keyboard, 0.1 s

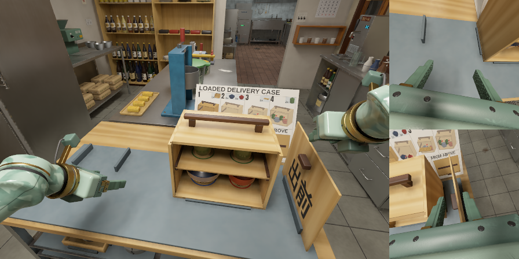R 303 260 361, 13 72 68, 99 -2 -16, 36. L -237 396 358, 26 70 66, 93 0 -37, 82. Base. Head 9 33. Camera 1370, 0 55 84, 100 0 0

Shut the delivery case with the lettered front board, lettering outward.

R> d2 f8 w5
